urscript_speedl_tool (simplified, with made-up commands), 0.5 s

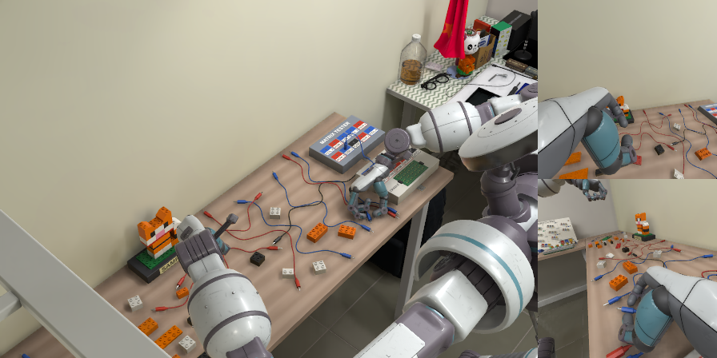R 289 1559 1492, 10 76 -64, -99 0 -16, 7, tips 25 39 133, 27 79 135, 9 54 93. L -148 1281 1153, 38 82 43, 74 0 -67, 8, tips 25 -38 133, 26 -78 135, 9 -54 93. Camera 1560, -1 68 73, 100 1 0

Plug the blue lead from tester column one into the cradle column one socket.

right: speedl(in_tool([-0.001, 0.001, 0.001, -0.01, 0.00, 0.02]), a=5)
right: rq_move(255)
right: set_thumb([0.000, 0.010, -0.001])
right: set_index([-0.001, -0.014, 0.000])
right: set_middle([0.000, 0.000, 0.000])
left: speedl(in_tool([0.000, 0.000, 0.000, 0.00, 0.00, 0.00]), a=5)
left: rq_move(237)
left: set_thumb([0.000, 0.000, 0.000])
left: set_index([0.000, 0.000, 0.000])
left: set_middle([0.000, 0.000, 0.000])
